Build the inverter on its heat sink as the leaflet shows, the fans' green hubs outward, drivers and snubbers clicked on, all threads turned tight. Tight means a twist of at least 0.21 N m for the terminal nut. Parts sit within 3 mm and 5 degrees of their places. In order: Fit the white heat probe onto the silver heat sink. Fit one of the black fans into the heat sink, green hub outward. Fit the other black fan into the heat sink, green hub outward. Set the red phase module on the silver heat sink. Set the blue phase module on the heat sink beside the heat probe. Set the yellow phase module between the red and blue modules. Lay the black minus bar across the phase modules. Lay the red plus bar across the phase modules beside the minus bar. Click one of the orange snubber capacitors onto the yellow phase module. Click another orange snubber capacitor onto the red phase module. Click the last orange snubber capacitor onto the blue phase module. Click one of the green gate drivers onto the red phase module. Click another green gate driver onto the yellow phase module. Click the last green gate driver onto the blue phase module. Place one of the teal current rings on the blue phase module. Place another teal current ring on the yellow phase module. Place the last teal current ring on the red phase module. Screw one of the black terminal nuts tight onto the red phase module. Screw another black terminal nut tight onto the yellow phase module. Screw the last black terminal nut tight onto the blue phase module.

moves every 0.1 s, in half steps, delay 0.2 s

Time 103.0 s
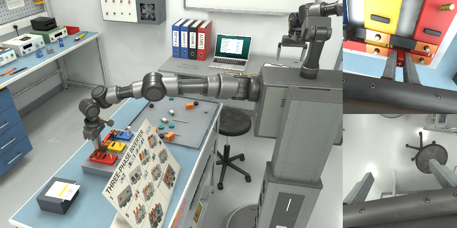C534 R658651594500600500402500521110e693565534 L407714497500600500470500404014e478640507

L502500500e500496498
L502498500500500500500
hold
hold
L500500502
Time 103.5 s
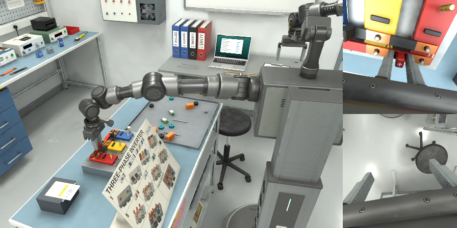C534 R657651594500600500402500521110e693565534 L407714497501600500470500404025e478639507

hold
hold
hold
hold
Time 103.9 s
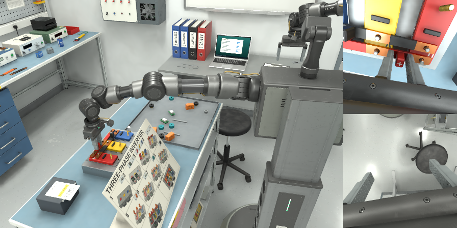C534 R657651594500600500402500521110e693565534 L407714497500600500470500404025e478639507

L502478500
L502456502
L507444509500504500500
L517450522500510500512
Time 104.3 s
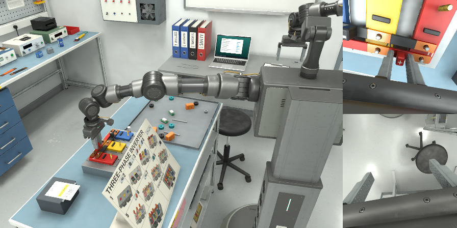C534 R657651594500600500402500521110e693565534 L407711497500600500471500404025e478638507

L537466543500522500500
L556482564500536500500
L575492580500552498500
L586496586502564498500e531418461
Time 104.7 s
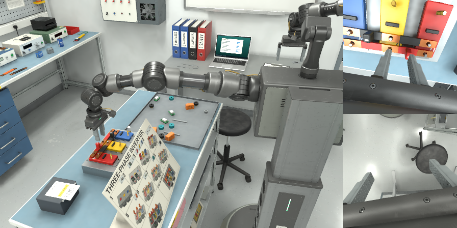C534 R657651594500600500402500521110e693565534 L414703505500600500457500410037e481623506

L593500583502572500500e531426465
L596502575502576500500
L596506563502578498500
L597512552502578498500
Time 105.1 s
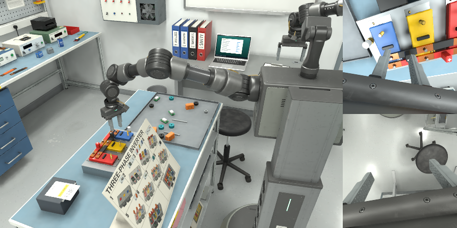C534 R658651594500600500402500521110e693565534 L432702522500600499419499441037e488607499

L599518542500578498500
L602524535502578498500
L607532529502578498500
L612540520502576500500
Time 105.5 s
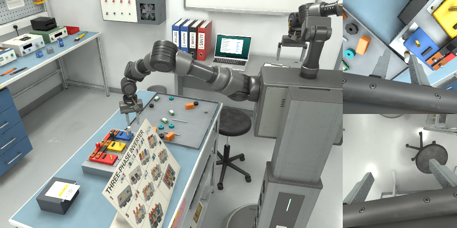C534 R657651594500600500402500521110e693565534 L452706531500600499400500494037e492600497

L615542511500572500500
L616542507500566498500
L611540500500556498500
L600538493500546498500
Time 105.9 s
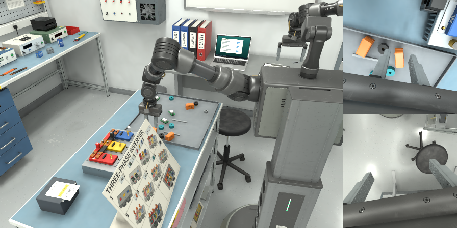C534 R658651594500600500402500521110e693565534 L472713534500600499408500539037e493598496

L578528492502532500500
L555520492500520500500
L528510496500510500500
hold
